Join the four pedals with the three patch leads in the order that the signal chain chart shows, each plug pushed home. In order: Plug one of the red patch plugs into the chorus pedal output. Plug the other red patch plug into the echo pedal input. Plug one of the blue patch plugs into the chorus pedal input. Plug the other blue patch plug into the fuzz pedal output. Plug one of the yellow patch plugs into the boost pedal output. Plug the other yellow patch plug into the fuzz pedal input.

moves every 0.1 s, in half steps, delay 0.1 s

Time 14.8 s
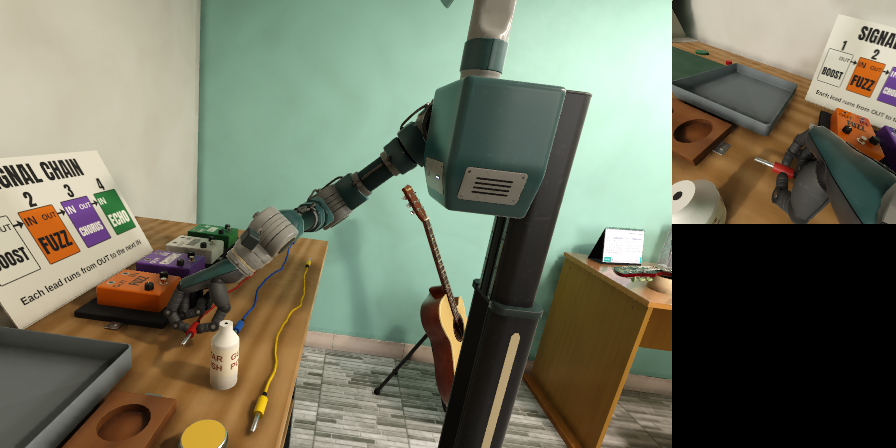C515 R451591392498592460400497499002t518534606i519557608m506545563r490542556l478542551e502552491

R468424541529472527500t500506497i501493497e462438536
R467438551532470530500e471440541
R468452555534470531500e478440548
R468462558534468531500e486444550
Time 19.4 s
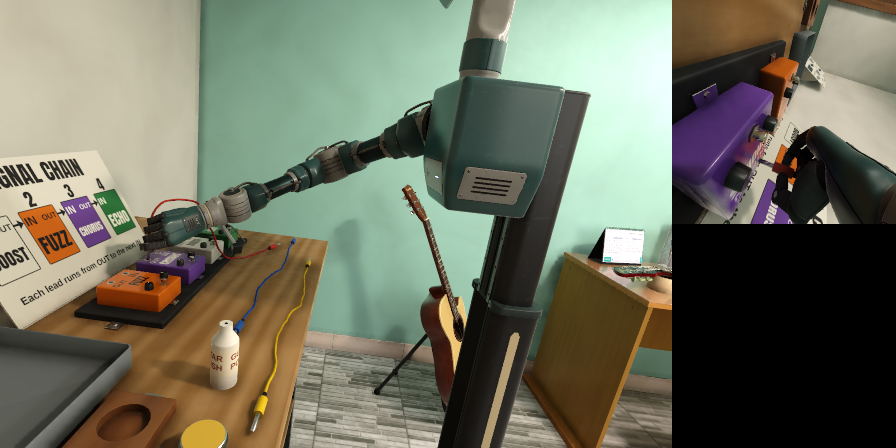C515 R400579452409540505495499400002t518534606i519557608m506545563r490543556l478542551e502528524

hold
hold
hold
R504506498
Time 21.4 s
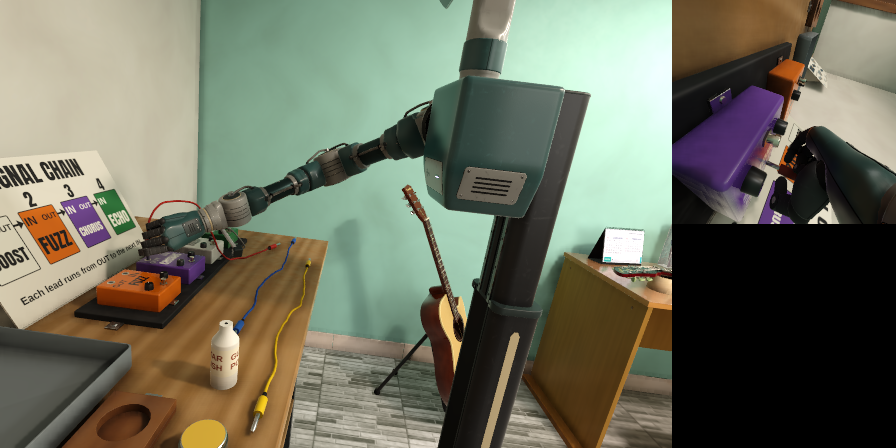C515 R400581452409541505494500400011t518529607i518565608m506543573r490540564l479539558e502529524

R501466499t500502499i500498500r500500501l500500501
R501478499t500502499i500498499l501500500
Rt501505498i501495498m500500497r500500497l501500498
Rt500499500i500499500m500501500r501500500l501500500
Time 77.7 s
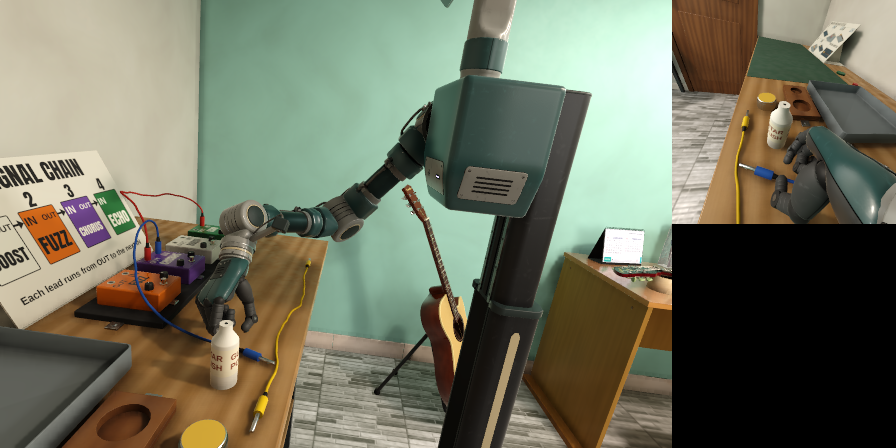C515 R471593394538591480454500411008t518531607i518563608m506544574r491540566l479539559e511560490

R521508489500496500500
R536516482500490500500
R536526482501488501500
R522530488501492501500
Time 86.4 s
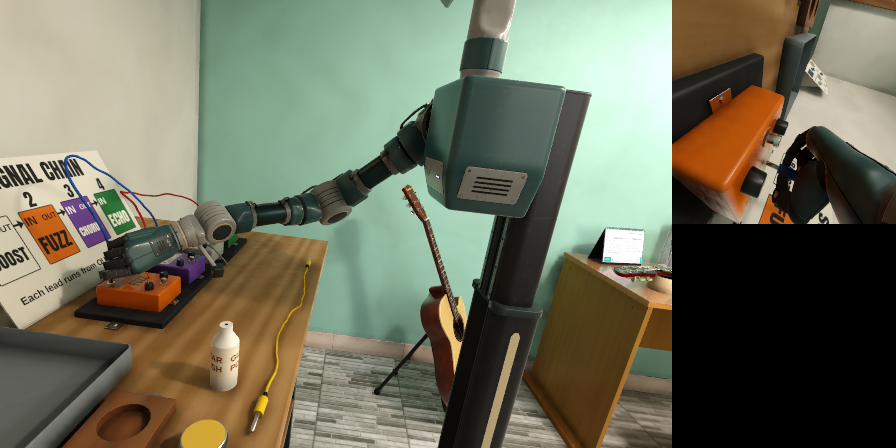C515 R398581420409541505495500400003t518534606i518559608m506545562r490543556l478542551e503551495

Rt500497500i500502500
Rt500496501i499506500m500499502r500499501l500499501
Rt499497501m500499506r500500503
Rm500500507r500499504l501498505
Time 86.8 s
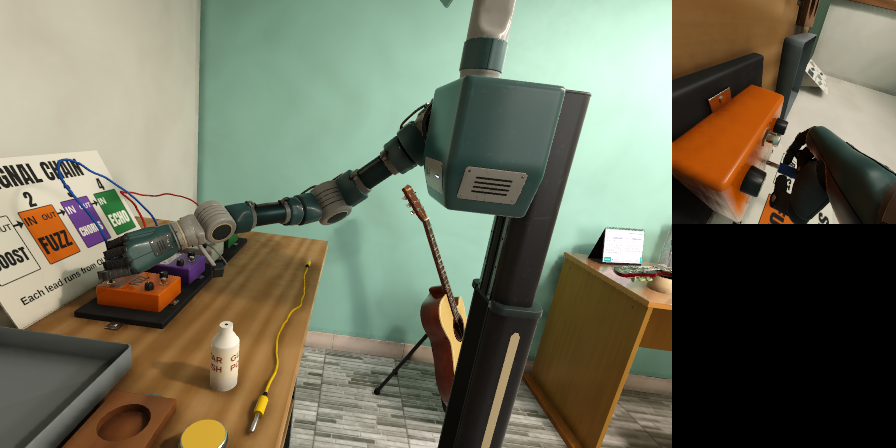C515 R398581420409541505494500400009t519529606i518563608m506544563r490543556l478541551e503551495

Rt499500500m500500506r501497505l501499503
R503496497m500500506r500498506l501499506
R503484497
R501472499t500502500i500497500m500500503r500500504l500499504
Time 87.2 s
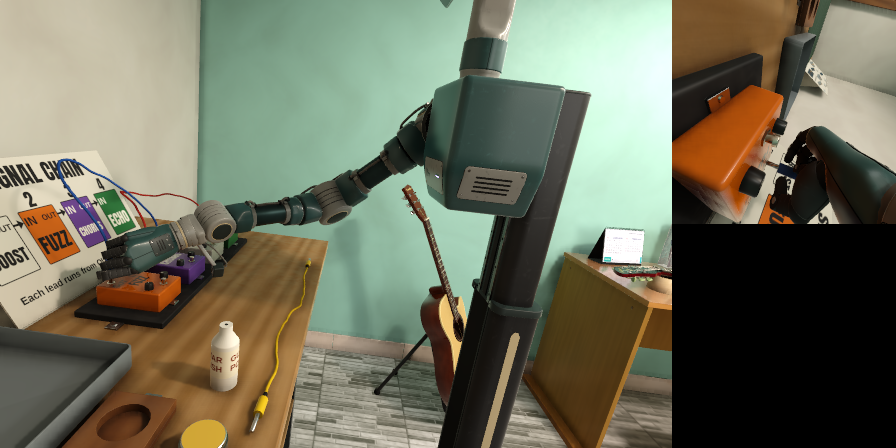C515 R398581420409541505495500400011t517529606i517566608m506544572r490540563l479539557e503551495

R500464500t500503499i500497499r500500502
R501466499t500502500i500498500m500500501
R501478499t500502499i500498499
Rt501505498i501495498m500500497r500500497l501501498
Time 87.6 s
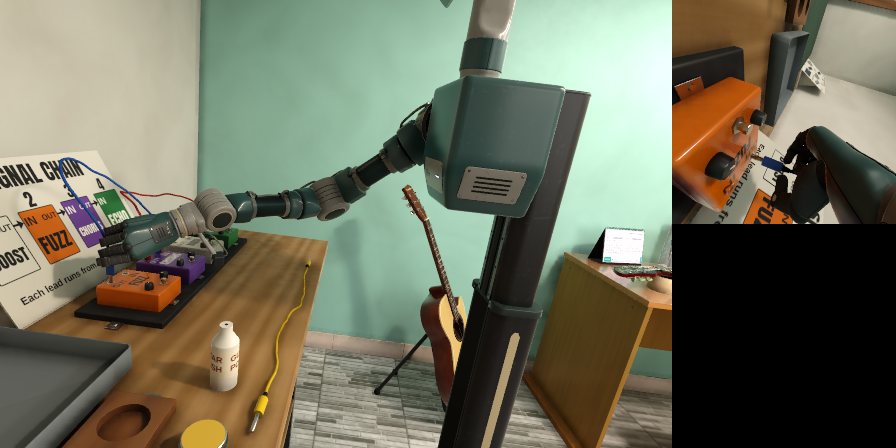C515 R398574420409541505495500400007t517531606i518563607m506543574r490540566l478539560e501549497

Rt500499500i500499500m500500501r500499500l501500500
Rt500500501i500499501m500500501r500500501
Rt499502502i500497502l500500501
hold
Rt500504500i501495500
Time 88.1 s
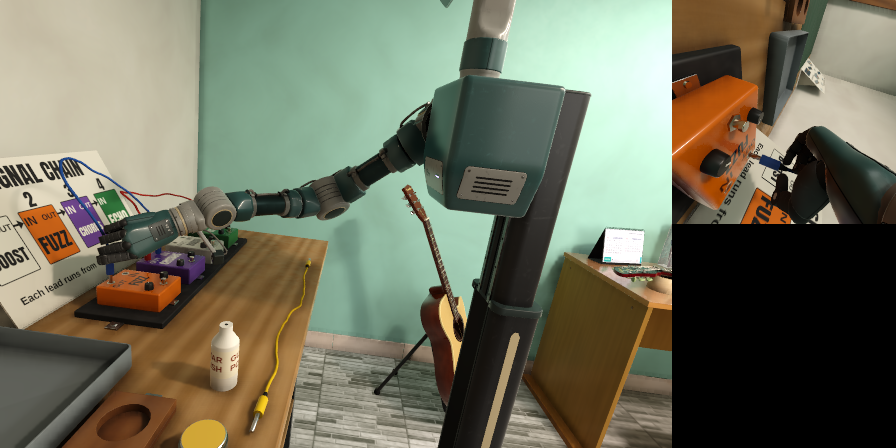C515 R398574420409541505495500400004t518533606i518560608m506543574r490540566l479539559e501548497

Rt501503500i501494500
Rt500503500
Rt500500499i500499500
Rt501504497i501494496m500500499r500500499l500500499
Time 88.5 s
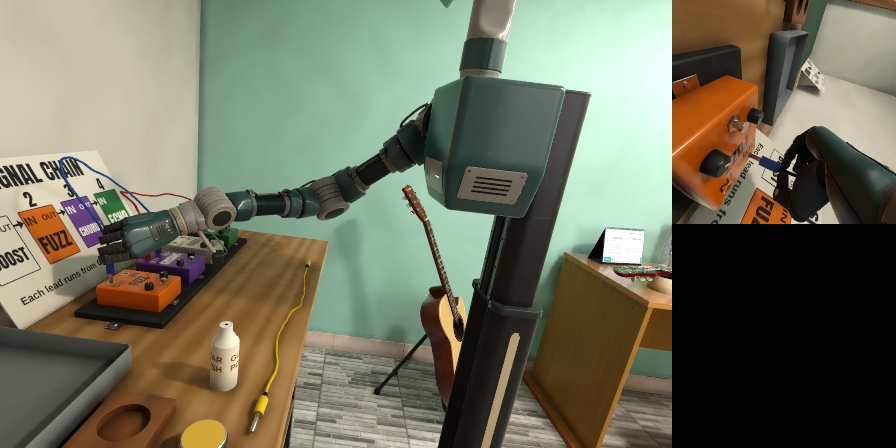C515 R398574420409541505495500400000t518537607i519555609m506543574r490540566l479539560e501548497

Rt501510494i502489493m500500497r500500497l500500497
Rt502514492i503485491l501500497
R503502497m500500497r500500497
R503512500t502512493i503487492m500500497r500500497l501501498
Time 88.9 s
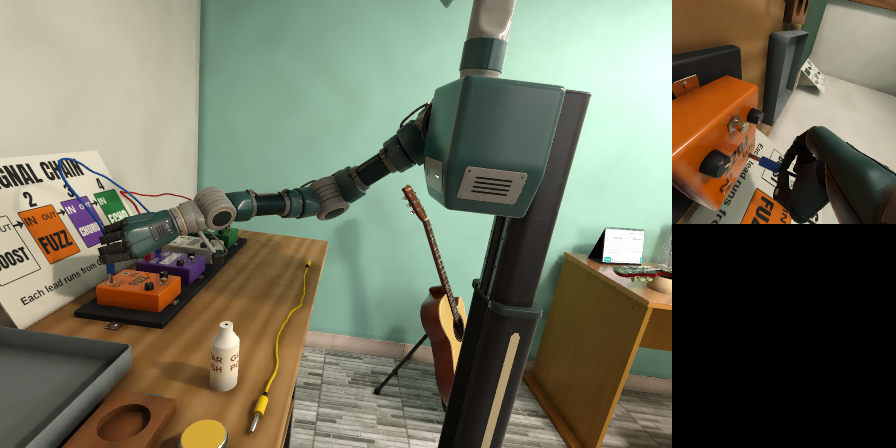C515 R398574420409541505495500400000t518537606i519554608m506543572r490540564l479539557e501548497

R503524500t501508496i502491495m500500497l501501498
R504536501t501509495i502490494m500500497r500500497l500500498
R503542500t501511494i502488492m500500497l500500498
R504546504t501512493i501487491m500500497r500501497l500500498
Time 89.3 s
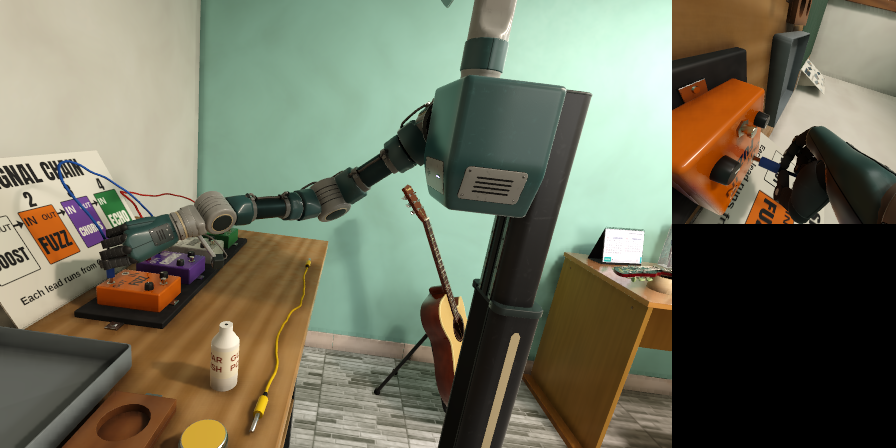C515 R398576419408540504495499400000t518537606i520554609m506544568r490540561l479540555e502549496

R504546504t501514492i501485490m500500497l500501498
R504534504i502485490r500501498l500501498
Rm500501498r500501498
Rl500501499
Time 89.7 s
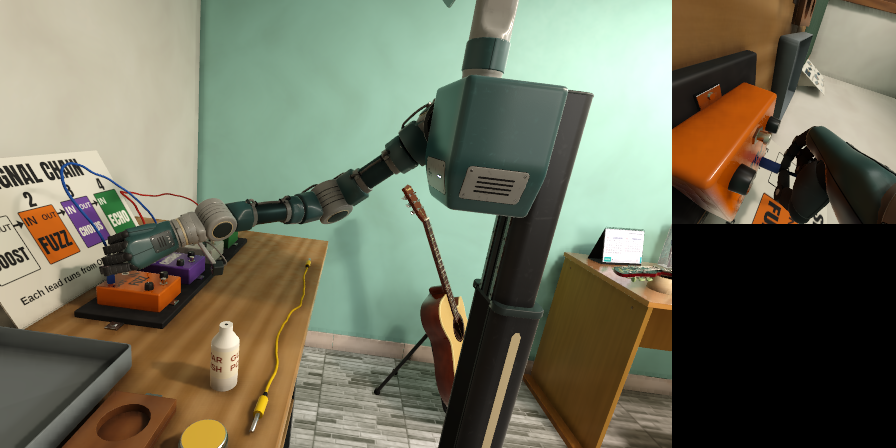C515 R398579419408539504495499400000t517537606i519554609m507544564r490541558l478541552e502550495

hold
Rt503514492r499501499
R502526504t503511494i503488492
R502512504t502508496i502490494r500501499
R503498503t502506497i502492495
R503488503t501505498i501494496
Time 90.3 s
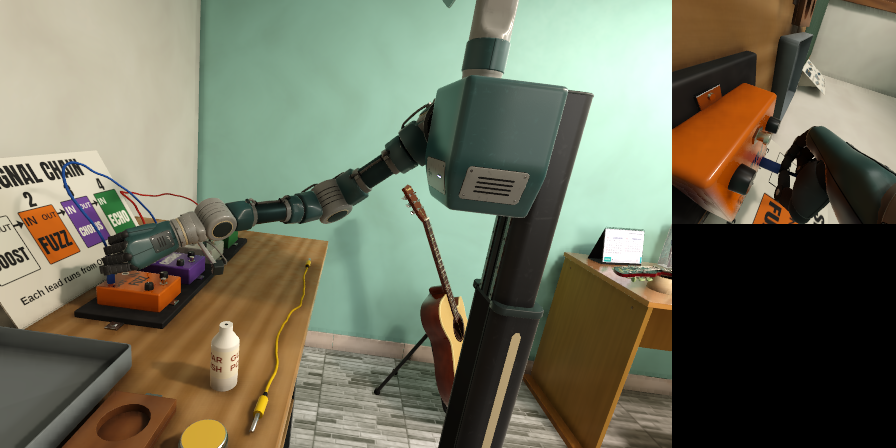C515 R398579419408540504495499400000t517537606i519554609m507545563r490542556l478542551e502550496

R503482503t500504499i500495497
R503482500t500503499m500500501r500500501l501500501
R503486500t500502499i501496498m500500503r500499503l501499502
Rt500501499m500500504r500499503l501499503
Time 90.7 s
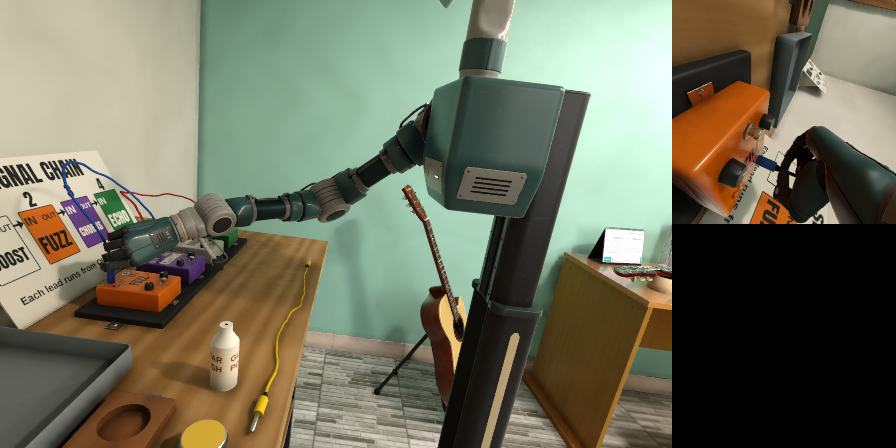C515 R398577420409541505495500400000t518538606i519554609m507545563r490543556l478542551e502550497

Rm500499504r500499503l500499503
Ri500497498r500499503
Rm500500502l500499502
Rm500500502r500500502
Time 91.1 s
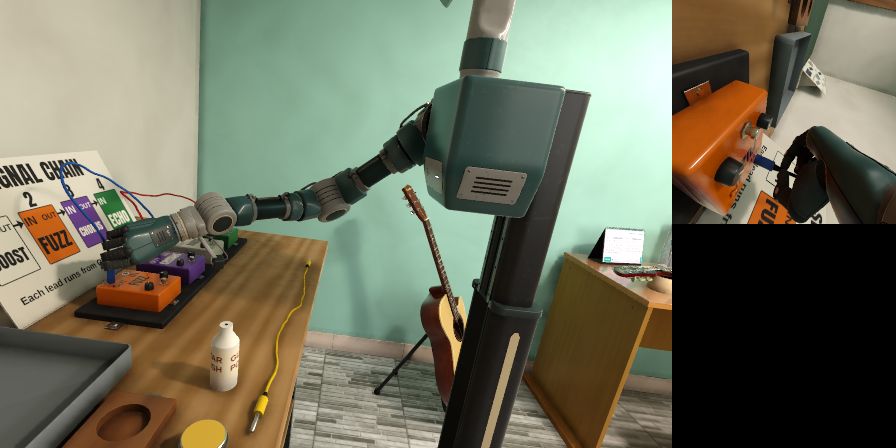C515 R398577420409541505495500400000t518538606i519554609m507544567r490541560l479540554e502549497

Rt499500500m500500502l501500502
Rm500500502r500500502
Rt500498500i500500499m500500502l500500501
Rt500495500i500506499m500500502r500500502l500500502
R503498497t500494500i499509499m500500502r500500502
Rt500495501i499508500m500500502
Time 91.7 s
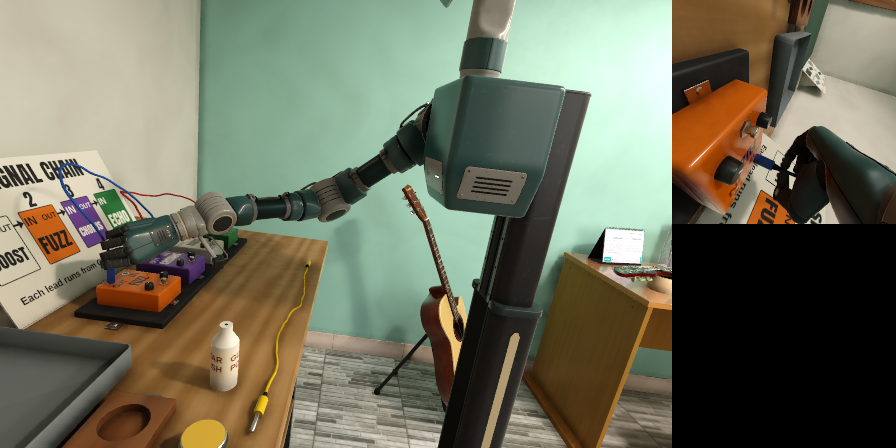C515 R398576420409541505494500400000t518536606i519555608m507543571r490541563l479540557e502549497

Rm500500502r500500502l500499501
Rt500499500r500499501
R506498500
R511496500
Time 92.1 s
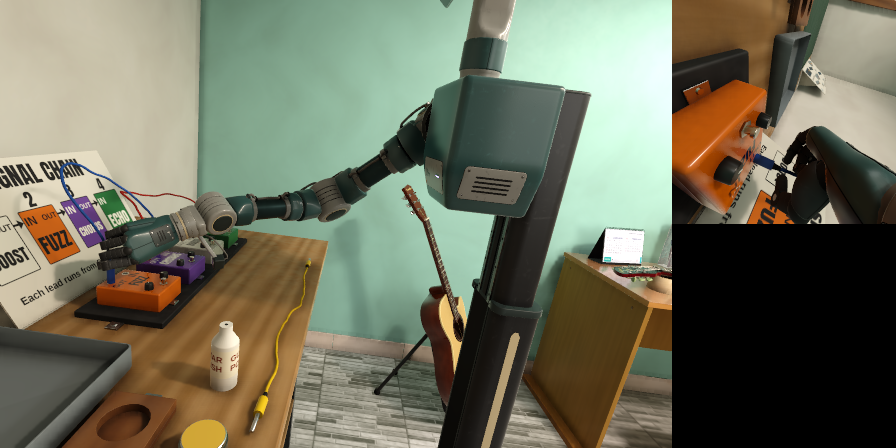C515 R398576420409541505494500400007t518531607i518563608m507543574r490541566l479539559e502549497

R528494496
R546490494
R568480494503496497500
R579468494507492493500
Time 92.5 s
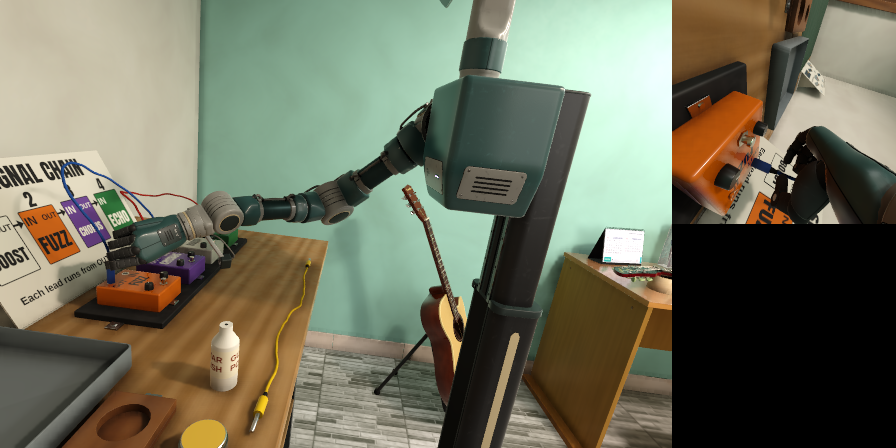C515 R404575419409541505495500400007t518531606i518563608m507543574r490540566l479539559e505552499

R579452494515486484500
R572440496523478475500e462434550
R568442509527472471500e454414553
R570456524528470469500
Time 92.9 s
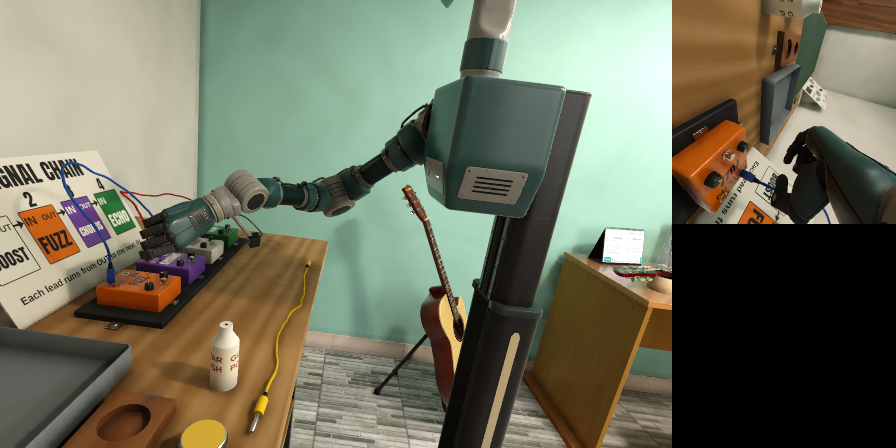C515 R418568419412548501503508400007t518531606i518563608m507543574r490540566l479539559e504546508

R571472544528472469500
R570486557528472469500
R569496567527472468500
R568502571526472469500
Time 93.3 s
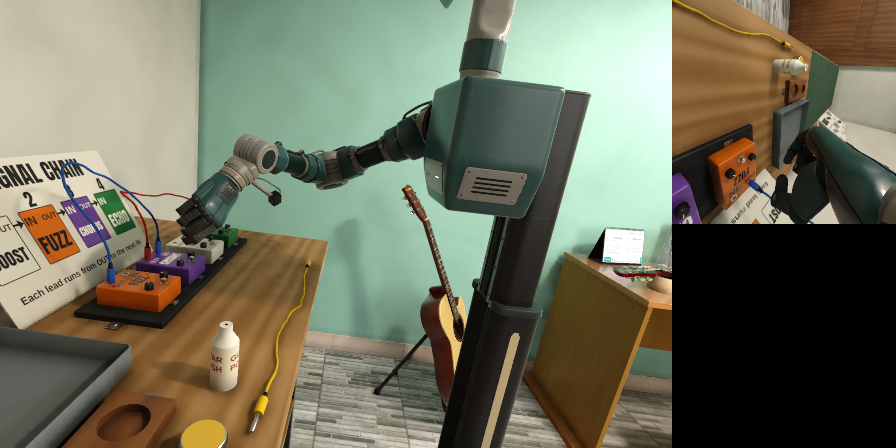C515 R433561425424565496526524407007t518531606i518563608m507543574r490540566l479539559e500531520

R565506574527474471500
R564508572527474471500
R562512574526474469500
R564514575524474471500
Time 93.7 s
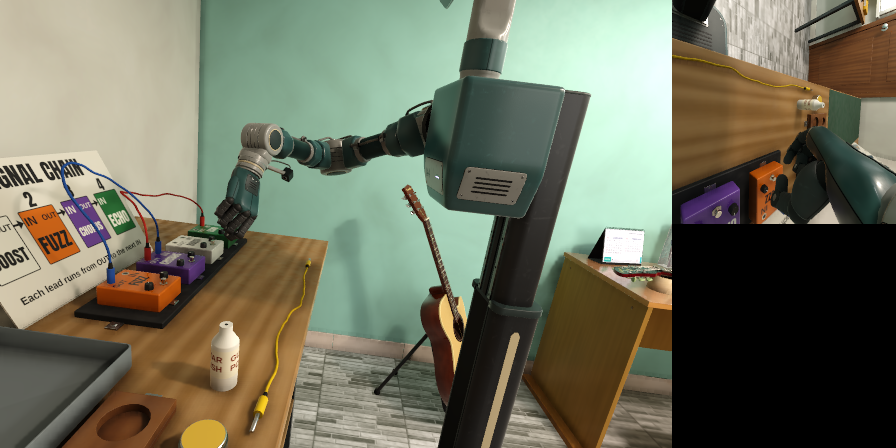C515 R449563442442582497552534422007t518531606i518563608m507543574r490540566l479539559e503523529

R565514577526474472500
R565514577527474471500
R563514577527476471500
R561516575526476472500
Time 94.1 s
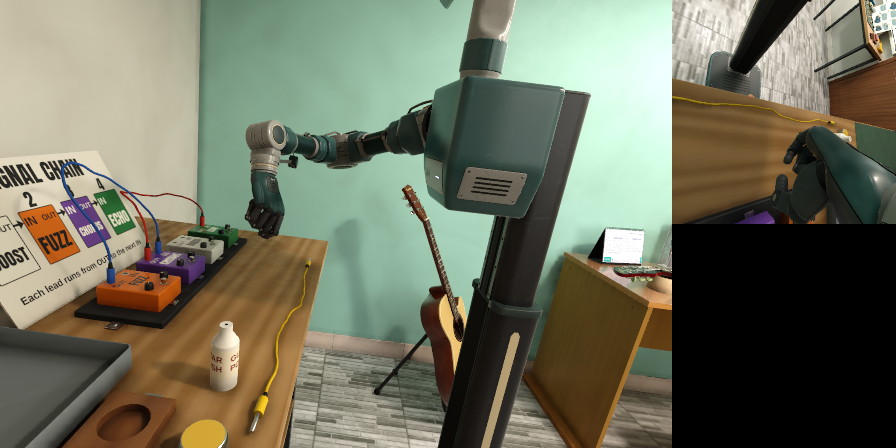C515 R463566459460591503572534440007t518531606i518563608m507543574r490540566l479539559e507519535

R561518575526474472500
R564522575527474471500
R562526574527474471500
R561530573527474471500
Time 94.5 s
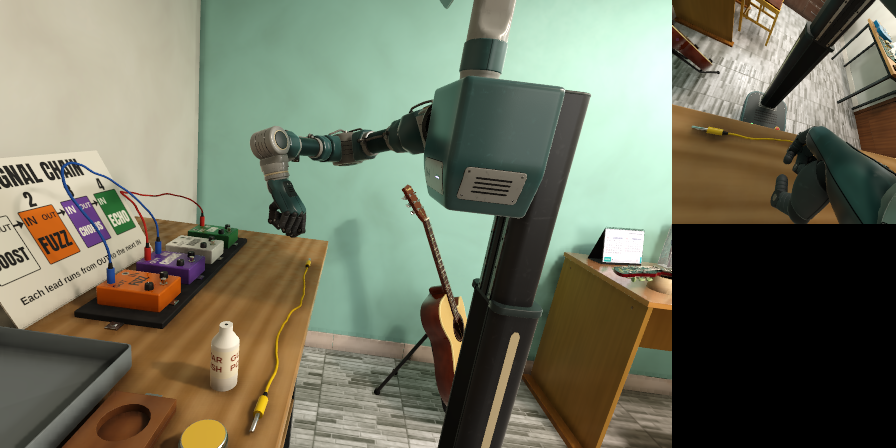C515 R477571476477596514588527460007t518531606i518563608m507543574r490540566l479539559e511517539

R558538567529474472500e507498507
R552548562529474472500e496488502
R539558544526476472500e478488488
R522566523522480476500e462496470
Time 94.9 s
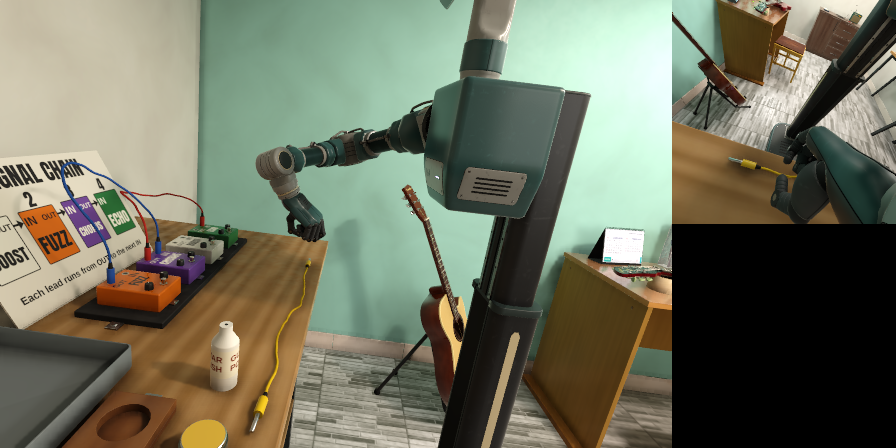C515 R489579491492595529597514482007t518531606i518563608m507543574r490540566l479539559e513516541

R510562509518484484500e460506463
R503550503514488488500e470510470
R503530500507494493500
R501514499503496497500
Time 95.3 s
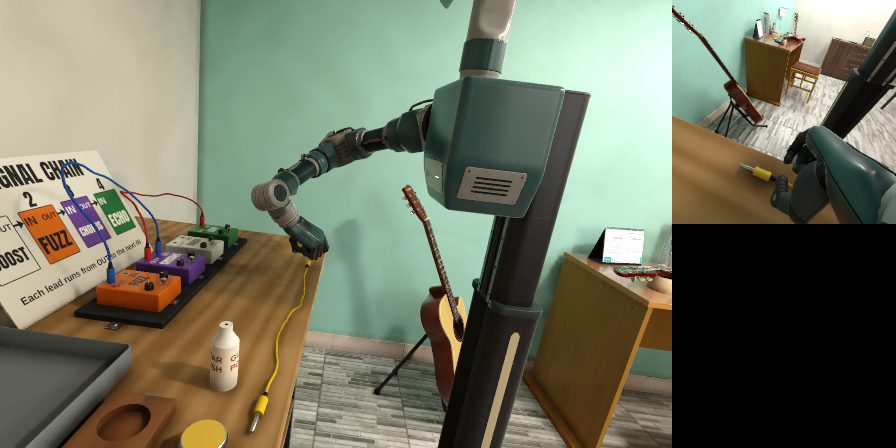C515 R492591495500591541600502496007t518531606i518563608m507543574r490540566l479539559e506517534

R503504497
R503502497500500500500
hold
hold
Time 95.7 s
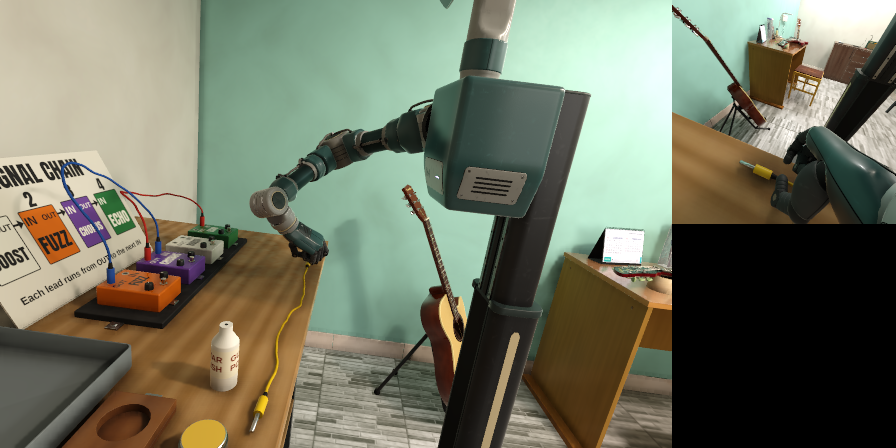C515 R493593495501591542600500497007t518531606i518563608m507543574r490540566l479539559e505518533

R502508521
R505518542
R506528541500502500500
R504530522
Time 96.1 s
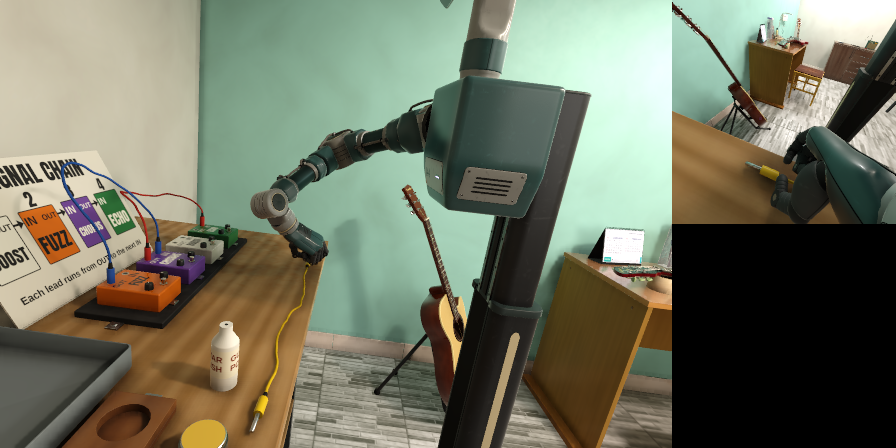C515 R493595498501591542600500497007t518531606i518563608m507543574r490540566l479539559e507518535

R502528510
R501524501
R501518499
R501512499
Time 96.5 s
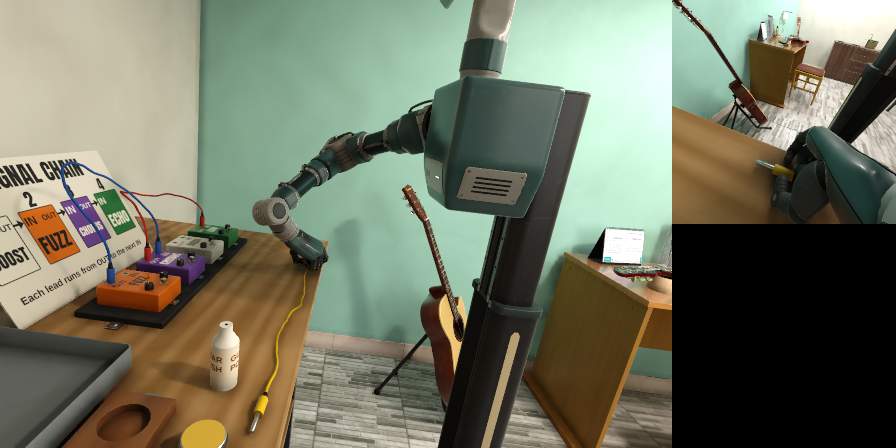C515 R493601503502591542600500496007t518531606i518563608m507543574r490540566l479539559e508520535

R503506500
Rm499500501
hold
Rt499505501i500496501
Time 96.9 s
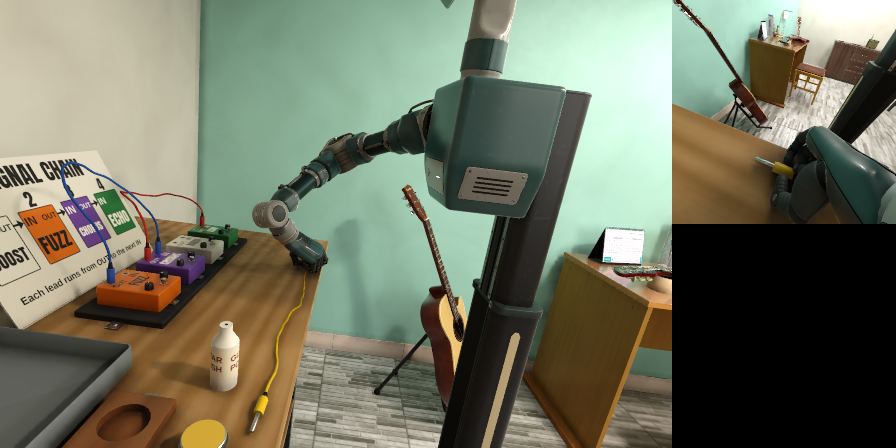C515 R493602503502591542600500496007t518531606i518563607m506543574r490540566l479539559e508520535

hold
R501506499t499500500
Ri500495500
Rt500500499i500498499
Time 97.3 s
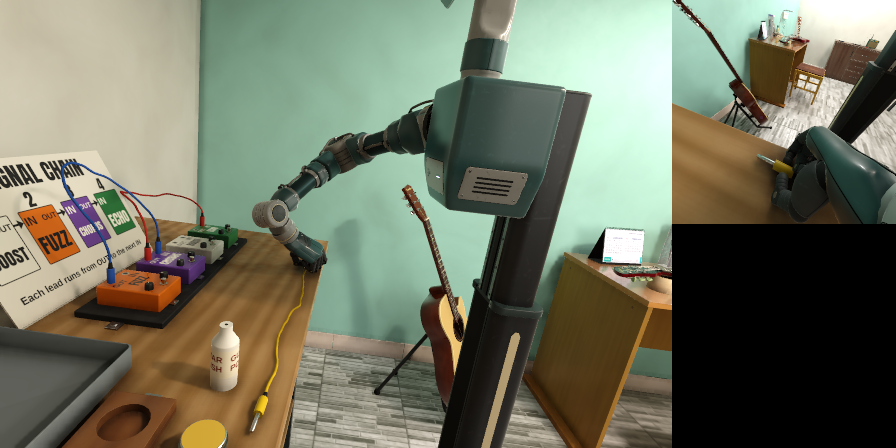C515 R493602503502591542600500496003t518534607i518561608m506543574r490540566l479539559e508520535

Rt500503499i500497499m500500498r500501498l500501498
Rt500506498i501496498m501500497r500500497l501500497
Rm501500497l501501497
Rt500506498i501495499m500500497r500500497l501501498
